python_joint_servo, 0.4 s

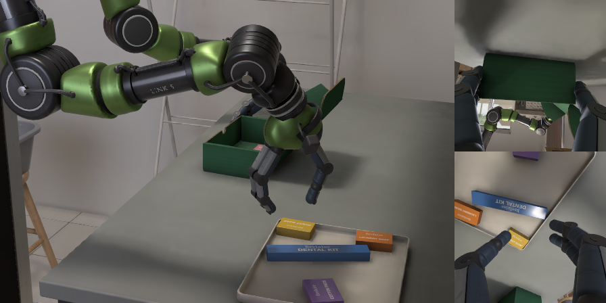R joints 4 11 97 24 -75 143, 582 -212 99, -1 0 -100, -83 -55 0, 57, tips 0 -37 145, 12 36 147, -12 36 146. L joints 39 7 75 65 -86 149, 457 288 40, -9 -83 -56, 99 -11 0, 126, tips 0 74 145, 12 -72 147, -12 -75 145. Torso joints 718. Base. Camera 721 -1247 558, -21 91 -35, 97 23 2
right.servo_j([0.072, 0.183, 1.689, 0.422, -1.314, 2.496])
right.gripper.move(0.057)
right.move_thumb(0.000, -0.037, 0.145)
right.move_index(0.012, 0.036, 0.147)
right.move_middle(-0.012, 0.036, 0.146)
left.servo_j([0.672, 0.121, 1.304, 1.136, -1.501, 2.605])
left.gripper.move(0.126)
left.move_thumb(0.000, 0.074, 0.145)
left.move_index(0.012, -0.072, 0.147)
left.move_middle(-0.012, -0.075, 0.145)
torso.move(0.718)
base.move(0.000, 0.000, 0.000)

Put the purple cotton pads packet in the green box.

right.servo_j([0.233, 0.354, 1.409, 0.419, -1.203, 2.463])
right.move_thumb(0.000, -0.038, 0.145)
right.move_middle(-0.012, 0.037, 0.146)
left.servo_j([0.673, 0.121, 1.304, 1.137, -1.501, 2.603])
left.gripper.move(0.116)
left.move_thumb(0.000, 0.062, 0.148)
left.move_index(0.012, -0.059, 0.150)
left.move_middle(-0.012, -0.069, 0.147)
